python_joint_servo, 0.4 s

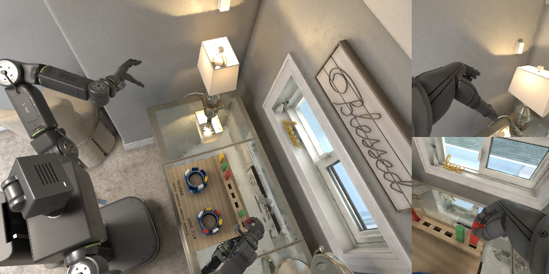R joints 95 53 -112 77 -74 27 -148, 652 -273 925, 5 49 -87, 100 -10 0, 7, tips 13 29 105, 20 49 105, 5 48 106, -8 34 49, -18 33 45. L joints 25 119 -7 140 -131 75 -37, 444 405 1200, 78 2 -62, -21 -93 -29, 81, tips 13 10 103, 18 -89 104, 3 -90 105, -11 -90 102, -24 -88 86. Torso joints 692. Base. Camera 364 -286 2045, 22 36 -91, 91 -41 6
right.servo_j([1.651, 0.933, -1.958, 1.350, -1.296, 0.466, -2.586])
right.gripper.move(0.007)
right.move_thumb(0.013, 0.029, 0.105)
right.move_index(0.020, 0.049, 0.105)
right.move_middle(0.005, 0.048, 0.106)
right.move_ring(-0.008, 0.034, 0.049)
right.move_little(-0.018, 0.033, 0.045)
left.servo_j([0.437, 2.069, -0.125, 2.437, -2.280, 1.316, -0.642])
left.gripper.move(0.081)
left.move_thumb(0.013, 0.010, 0.103)
left.move_index(0.018, -0.089, 0.104)
left.move_middle(0.003, -0.090, 0.105)
left.move_ring(-0.011, -0.090, 0.102)
left.move_little(-0.024, -0.088, 0.086)
torso.move(0.692)
base.move(0.000, 0.000, 0.000)

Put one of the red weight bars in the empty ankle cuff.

right.servo_j([1.811, 0.909, -1.942, 1.473, -1.277, 0.607, -2.559])
right.gripper.move(0.000)
right.move_thumb(0.014, 0.043, 0.100)
right.move_index(0.019, 0.043, 0.103)
right.move_middle(0.005, 0.040, 0.102)
right.move_ring(-0.008, 0.035, 0.048)
right.move_little(-0.018, 0.034, 0.044)
left.servo_j([0.437, 2.068, -0.127, 2.437, -2.282, 1.315, -0.642])
